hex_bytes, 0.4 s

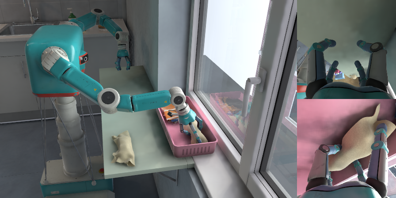R 207 734 1060, 42 90 7, 89 -43 16, 38, tips 0 -24 123, 85 0 117, 0 28 124, -84 0 118. L -175 679 1730, 4 94 -35, 77 19 61, 69, tips 0 41 123, 42 0 123, 0 -41 123, -41 0 123. Base. Camera 768, 0 47 88, 100 1 0

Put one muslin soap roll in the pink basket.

800800800800800800A3D8006938778858007918009B28A178B8007AA80080080080080080072C800800800800800800800800800800800800800800800
